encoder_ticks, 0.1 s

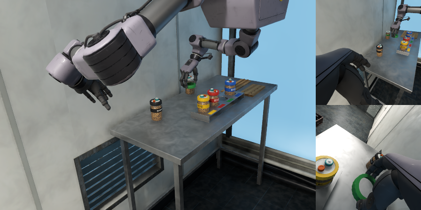R joints 16 22 76 58 -90 -84, 467 -333 164, 0 0 -100, 18 98 0, 58, tips 15 11 124, 24 83 125, 5 84 125, -12 43 56, -28 40 51. L joints -16 66 115 102 -58 -20, 351 333 321, -30 -40 -87, -77 63 -2, 86, tips 15 4 124, 25 -97 126, 5 -97 126, -15 -98 122, -38 -95 107. Torso joints 742. Base. Camera -413 885 687, 63 -67 -39, -75 -66 -7
2233,2298,2917,2706,1027,1095,58,15,11,124,24,83,125,5,84,125,-12,43,56,-28,40,51,1866,2795,3362,3214,1392,1820,86,15,4,124,25,-97,126,5,-97,126,-15,-98,122,-38,-95,107,742,0,0,2048

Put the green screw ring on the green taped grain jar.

2235,2299,2915,2708,1026,1094,43,18,40,119,23,67,124,5,68,122,-12,43,56,-28,41,51,1868,2791,3363,3209,1388,1823,87,15,5,124,25,-98,126,5,-97,126,-16,-98,122,-38,-95,107,742,19,-38,2048
